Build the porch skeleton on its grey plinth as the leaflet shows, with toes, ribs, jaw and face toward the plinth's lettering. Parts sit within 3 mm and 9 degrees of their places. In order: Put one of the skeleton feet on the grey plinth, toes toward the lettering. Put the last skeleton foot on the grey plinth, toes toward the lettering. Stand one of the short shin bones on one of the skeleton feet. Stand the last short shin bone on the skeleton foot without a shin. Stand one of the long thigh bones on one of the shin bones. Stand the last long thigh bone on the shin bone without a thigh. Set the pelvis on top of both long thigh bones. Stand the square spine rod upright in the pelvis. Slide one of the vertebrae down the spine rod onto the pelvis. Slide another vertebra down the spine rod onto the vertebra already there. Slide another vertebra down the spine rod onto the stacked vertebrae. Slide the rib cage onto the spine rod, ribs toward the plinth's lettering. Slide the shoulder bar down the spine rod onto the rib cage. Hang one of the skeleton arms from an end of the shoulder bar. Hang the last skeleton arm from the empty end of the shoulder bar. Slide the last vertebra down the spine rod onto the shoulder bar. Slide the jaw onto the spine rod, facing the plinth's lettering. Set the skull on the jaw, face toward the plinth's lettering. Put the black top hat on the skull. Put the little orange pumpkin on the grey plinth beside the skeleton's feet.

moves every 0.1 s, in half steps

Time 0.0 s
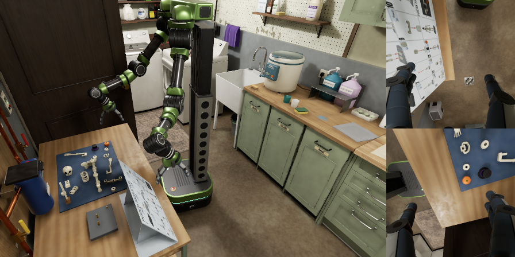C534 R356714590500600500404500473126t500425646i512574647m488574647e402633640 L477701442500600500596500527126t500575645i512426647m488426647e474643523

R503498503 L503498503t500499500i500501500m500501500
L504492505496500501500t500491500i500509500m500509500
L509482508493500504500t500488500i500512500m500512500
L520460514481498508500t500489500i500511500m500511500
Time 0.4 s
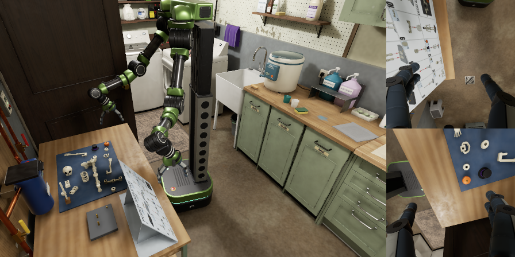C534 R356714590500600500404500473126t500425646i512574647m488574647e402632640 L478700442499600498596502527113t500566646i512436647m488436647e475644524

L534434524468498514500t500489500i500511500m500511500
L550404534453498522500t500489500i500511500m500511500
L565380545440496528500t500489500i500511500m500511500
L571364550431496530500t500489500i500511500m500511500
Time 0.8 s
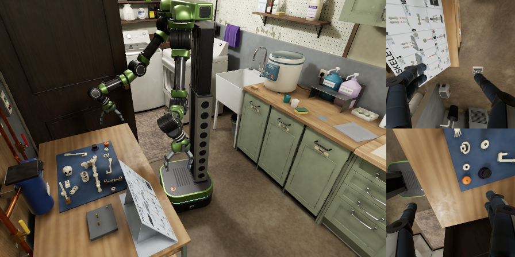C534 R356714590500600500404500473126t500425646i512574647m488574647e402632640 L486684446487595471594521526088t500553646i512448647m488448647e480653538

L573358551428496533500t500489500i500511500m500511500
L573358551427496531500t500489500i500511500m500511500
L571358550427496531500t500489500i500511500m500511500
L569364547429496531500t500489500i500512500m500512500
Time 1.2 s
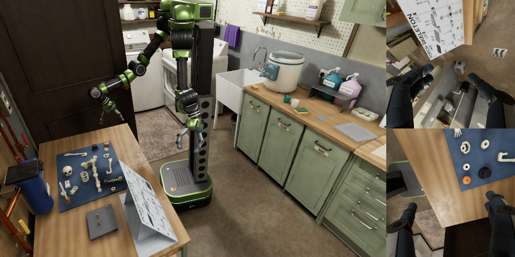C534 R356714590500600500404500473126t500425646i512574647m488574647e401632640 L497661453473571435588546514063t500541646i512460647m488460647e486660556

L565372542434496530500t500497500i500502500m500502500
L554394535444496524500t500491498i500507499m500507499
L541422526459498517500t500496500i500504500m500504500
L526452518475498511500t500490498i500508499m500508499
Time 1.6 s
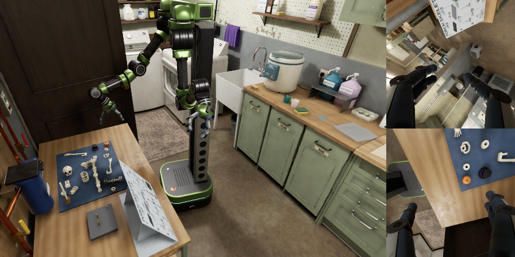C534 R356714590500600500404500473126t500425646i512574647m488574647e401632639 L505644458466545417581559500048t500533645i512467647m488467647e487662567

Lt500480495i500517497m500517497
Lt500495499i500504499m500504499
Lt500505502i500498501m500498501
L503498503498500501500t500511503
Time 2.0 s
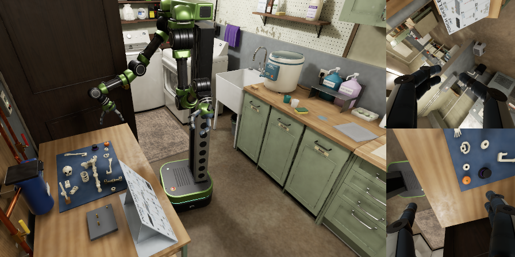C534 R356714590500600500404500473126t500425646i512574647m488574647e401632639 L506642458466542416580560498037t500527645i512473646m488473646e487662569

hold
hold
Li500499500m500499500 B500501499
B499506492
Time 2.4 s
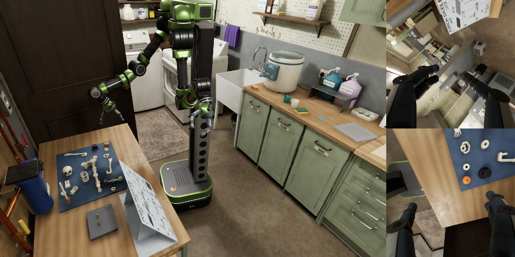C534 R356714590500600500404500473126t500425646i512574647m488574647e401632639 L505642458466541416579561498044t500531645i512470647m488470647e487662569

B497515479
B495525465
B494535452
B494543442
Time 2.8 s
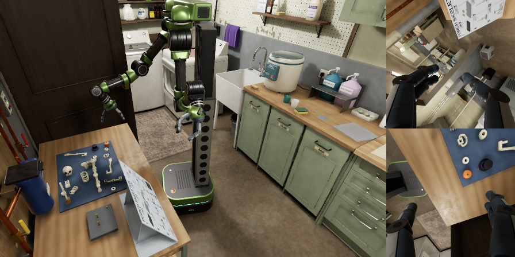C534 R356713596500600500401500485126t500425646i512574647m488574647e406632639 L489641447456541420579561488044t500531645i512470647m488470647e485662560

B493548435
B493551429
B493553426
B493553427
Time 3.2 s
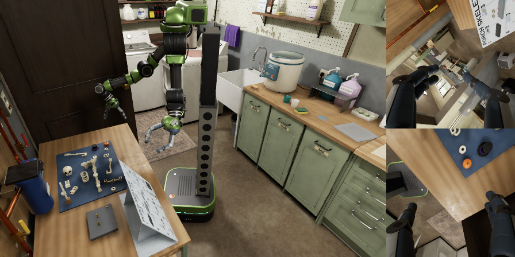C534 R359713602500600500400500507126t500425646i512574647m488574647e416632635 L456642428440542432574561471044t500531645i512470647m488470647e477662541

B493550431
B494545437
B494538446
B495531457
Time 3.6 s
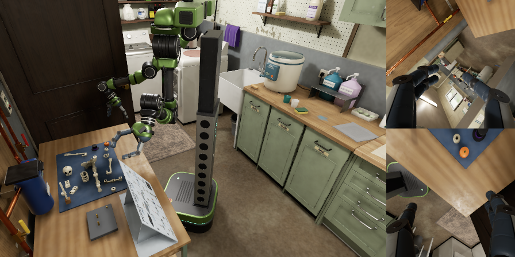C534 R362714609500600500403500524126t500425646i512574647m488574647e425632630 L426642420428542444568561459044t500531645i512470647m488470647e466662527

B496522470
B498511484
hold
hold
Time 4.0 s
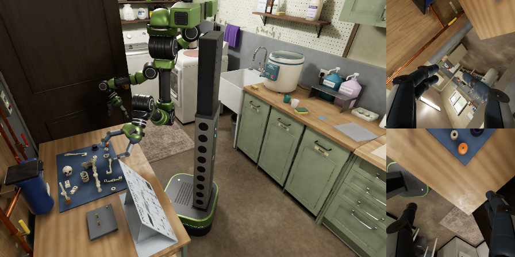C534 R362714610500600500404500528126t500425646i512574647m488574647e427632628 L419642419426542447566561456044t500531645i512470647m488470647e462662523

hold
hold
hold
hold
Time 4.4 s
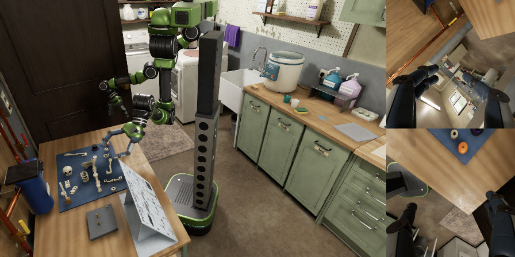C534 R362714611500600500404500528126t500425646i512574647m488574647e427632628 L419642419426542447566561456044t500531645i512470647m488470647e462662523

hold
hold
hold
hold
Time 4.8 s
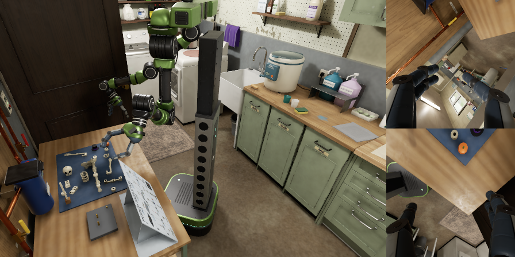C534 R362714611500600500404500528126t500425646i512574647m488574647e427632628 L419642419426541447566561456044t500531645i512470647m488470647e462662523

R504506501e496504499 L504506501e499508497
R503520499e496518499 L503522499e499522497
R503538499e496534499 L503540499e500538500
R502554501e494542498 L502554501e501550504
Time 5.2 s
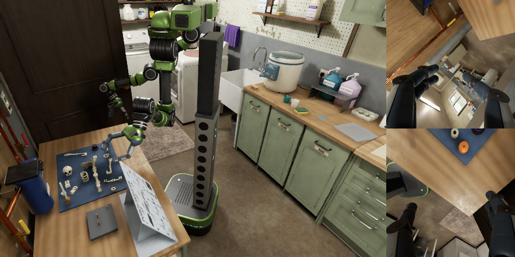C534 R362718610500600500404500528126t500425646i512574647m488574647e427635628 L419646419426542447566561456044t500531645i512470647m488470647e462665523

R502564501e492544500 L503564503e501554509
R503560503e494548500 L503560503e500556506
R503556503e496548499 L503558503e501554504
R504552501e498550499 L504552501e500552500
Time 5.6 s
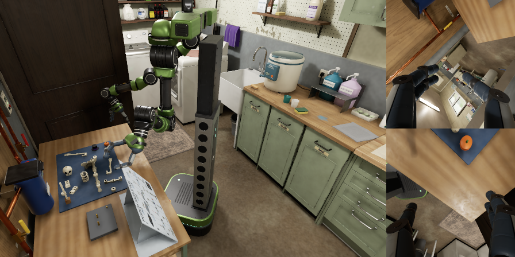C534 R362728611500600500404500528126t500425646i512574647m488574647e426643628 L419657419426542447566561456044t500531645i512470647m488470647e463674524

R502548501e498550499 L504548501e499552497
R502548501e498552499 L504548501e499554497
R502550501e498552499 L504550501e499554497
R504548501e500556500 L503546503e499554496
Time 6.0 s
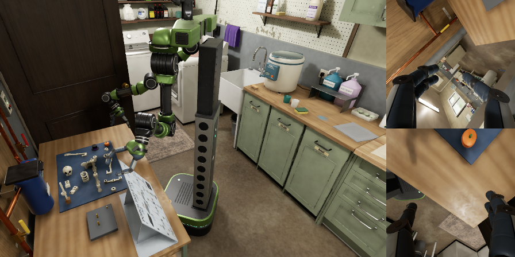C534 R362737610500600500404500528126t500425646i512574647m488574647e426652628 L419665419426542447566561456044t500531645i512470647m488470647e462683524

R504536501e504554501 L503534503e497548491
hold
hold
hold
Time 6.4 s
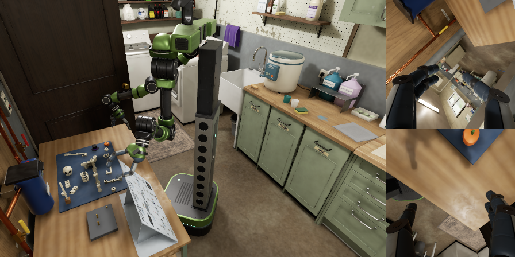C534 R362740610500600500404500528126t500425646i512574647m488574647e427659628 L419669419426541447566561456044t500531645i512470647m488470647e462689523

hold
L494502506501496509500t500495500i500505500m500505500
L481504515506488521500t500493499i500506499m500506499
L455514532515478540500t500497500i500503500m500503500
L433524546524468558500t500493499i500506499m500506499
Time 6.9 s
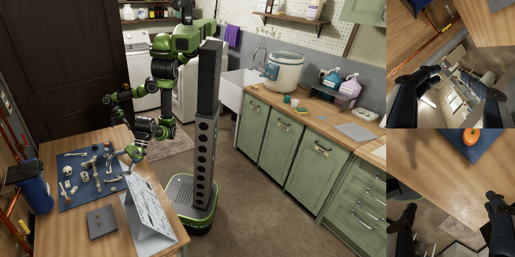C534 R363740610500600500404500528126t500425646i512574647m488574647e427659628 L416669421425536444562569461035t500526645i512474646m488474646e463689526

L412536561536460572500t500485495i500513497m500513497
L402546568546456581500t500501500i500501500m500501500
L394556572554454584500i500497501m500497501
L392562573561452582500t500509503
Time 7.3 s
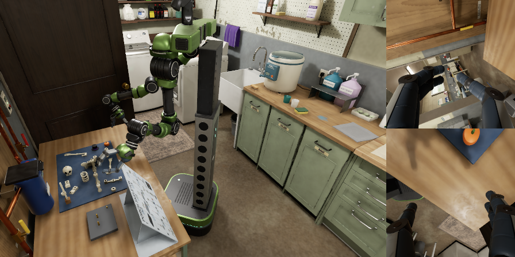C534 R362740610500600500404500528126t500425646i512574647m488574647e427659628 L399676431429518432532595493027t500522644i512478646m488478646e467689539

L392568573566452577500
L392574573572452572500
L390578573575452567500
L390584573579450564500
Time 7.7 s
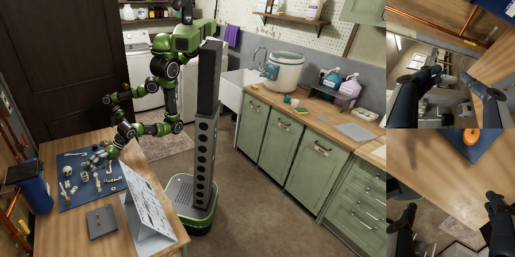C534 R363740610500600500404500528126t500425646i512574647m488574647e427659628 L381688442443520420486593533034t500526645i512475647m488475647e471689541

L390586571583448557500
L391588569587446552500
L393590567588444546500
L396594564588442540500
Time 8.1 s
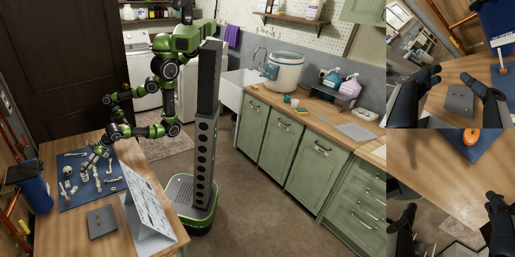C534 R363740610500600500404500528126t500425646i512574647m488574647e427659628 L364703453460543419446560559034t500526645i512475647m488475647e466689534

L399596561590440534500
L403596558589438530500
L406596555590434521500
L408598553590432515500
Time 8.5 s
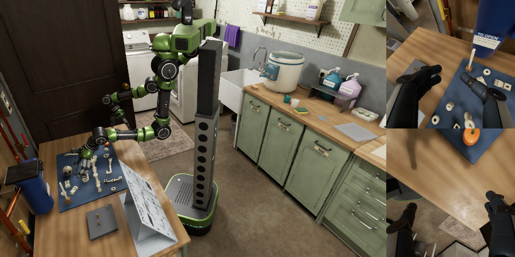C534 R362740610500600500404500528126t500425646i512574647m488574647e427659628 L347721463476574438418518554034t500526645i512475647m488475647e452688527

L411598552589430509500
L414598549587430502500
L422600543581432496500
L434598536573438489500
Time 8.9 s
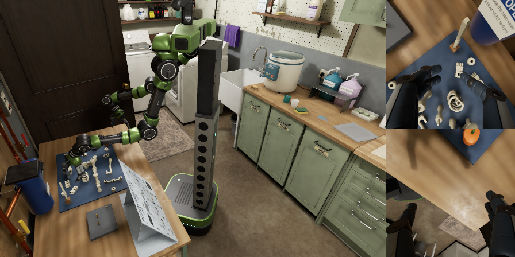C534 R362740610500600500404500528126t500425646i512574647m488574647e428659628 L333738472493596475402498520034t500526645i512475647m488475647e433683519

L454584528554454487500
L471564518535468488500
L488536511519484493500
L498516506
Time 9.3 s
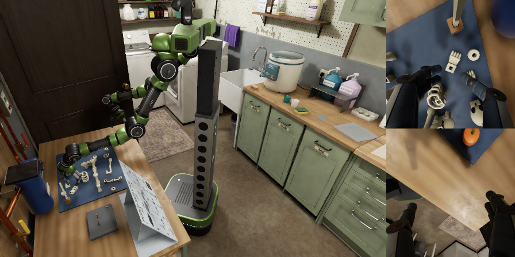C534 R362741610500600500404500528126t500425646i512574647m488574647e428659628 L326751476503600499400503497034t500526645i512475647m488475647e420675512

hold
hold
hold
hold
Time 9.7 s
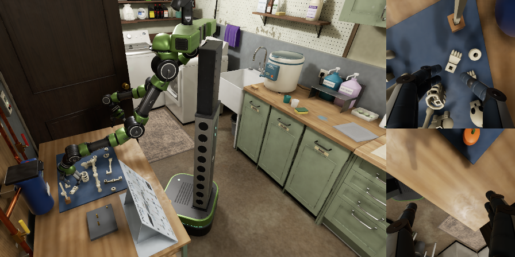C534 R362740610500600500404500528126t500425646i512574647m488574647e428659628 L326752476503600500400503497034t500526645i512475647m488475647e419675512

hold
hold
L504494501
hold
hold
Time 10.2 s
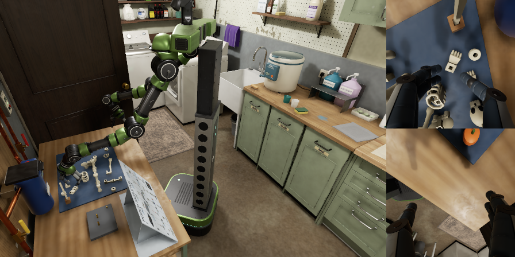C534 R362740610500600500404500528126t500425646i512574647m488574647e428659628 L327752476503600500400503497034t500526645i512475647m488475647e419675512

hold
L501504503
L501510503
L500520506
L501530511
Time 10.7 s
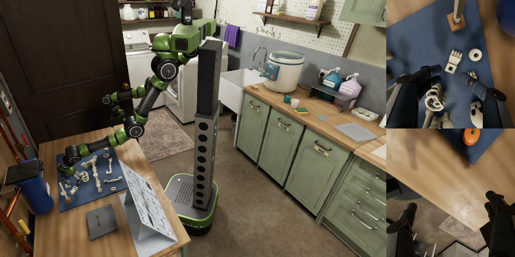C534 R362740610500600500404500528126t500425646i512574647m488574647e428659628 L326753476503600500400503497034t500526645i512475647m488475647e419675512

L501538511
L502540507t500496500i500505500m500505500
L503532503t500489500m500510500
L504522501t500490500i500505500m500505500
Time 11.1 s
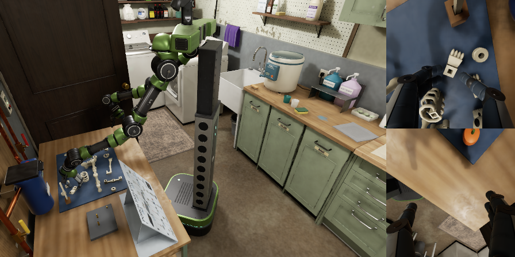C534 R362740610500600500404500528126t500425646i512574647m488574647e428659628 L326760477503600500400503497028t500523646i512478647m488478647e416673511

L504510501t500495500i500505500m500506500
Lt500497500i500505500m500504500
Lt500499500i500501500m500501500
Lt500494498i500504498m500504498
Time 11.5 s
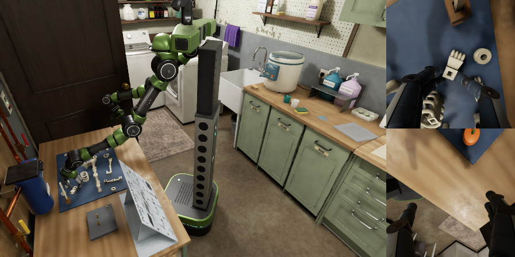C534 R362740610500600500404500528126t500425646i512574647m488574647e428659628 L326762477503600500400503497017t500517646i512482647m488484647e416673511

Lt500490496i500507497m500506497
Lt500489495i500508497m500507497
L502490501i500509497m500506498
L502482501t500491497i500511497
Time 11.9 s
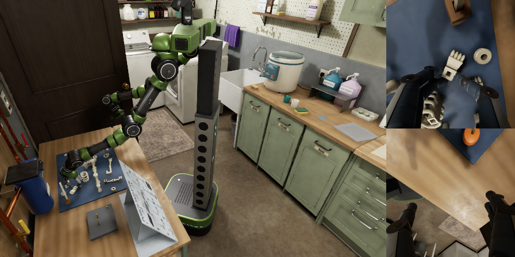C534 R362740610500600500404500528126t500425646i512574647m488574647e428659628 L326761477503600500400503497011t500513644i512481646m488489644e416673511

L504470501i500513496
L504460501
L504460501m500503499
L504468501
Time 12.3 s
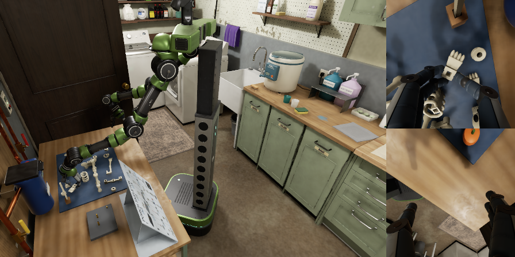C534 R362740610500600500404500528126t500425646i512574647m488574647e428659628 L326756477503600500400503497010t500513644i512481647m488490644e418674512

L501480503t500493497i500512496m500502499
Lt500493498i500511497m500501500
Lt500494498
L502496501
